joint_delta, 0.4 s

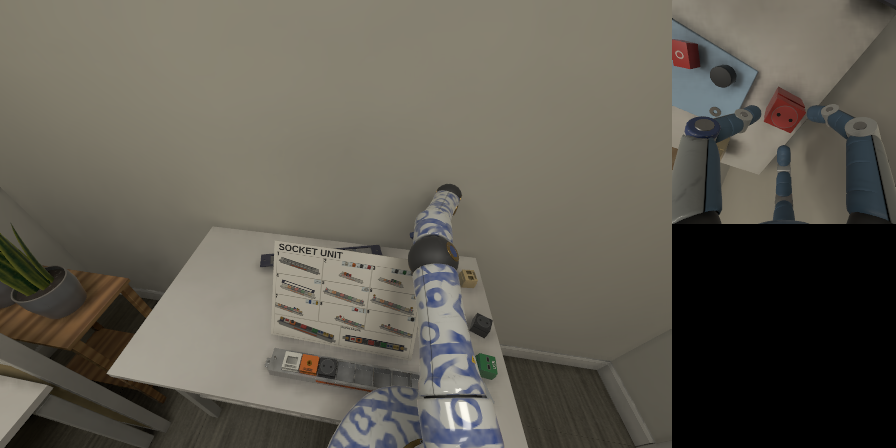R joints -10 78 -49 40 51 73 -24, 714 -59 76, 5 0 -100, 100 5 5, 60, tips 0 -38 147, 33 19 147, -33 19 147. Torso joints 582. Base. Camera 22 165 812, 72 12 -69, 16 -99 0

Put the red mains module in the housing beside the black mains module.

R506528509484501478511486t500509500i493496500m506497500 B500500500
